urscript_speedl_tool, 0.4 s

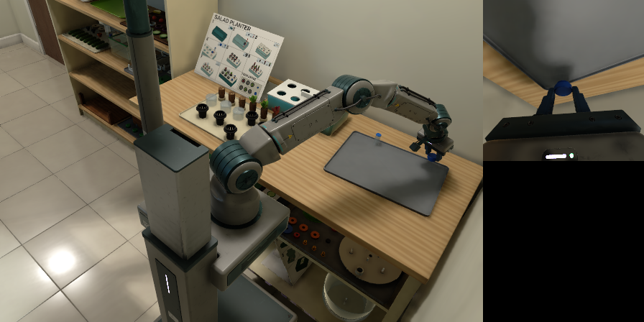R 735 846 1039, 40 88 25, -53 0 85, 34. Base. Camera 906, 2 66 75, 100 -4 0

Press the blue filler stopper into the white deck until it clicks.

speedl(in_tool([0.043, 0.201, -0.106, -0.05, 0.01, -0.12]), a=5)
rq_move(198)
set_base([0.000, 0.000, 0.000])
